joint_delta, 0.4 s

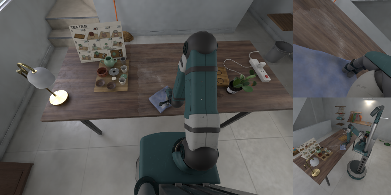R joints 0 51 135 -49 1, 477 18 26, 10 1 -100, 100 0 10, 96, tips 16 -8 123, 21 106 124, 4 106 125. Torso joints 663. Base. Head 0 60. Camera 6 173 848, 50 0 -87, 0 -100 0

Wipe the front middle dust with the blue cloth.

R645506480508492500t497502501m500500500 B500500500
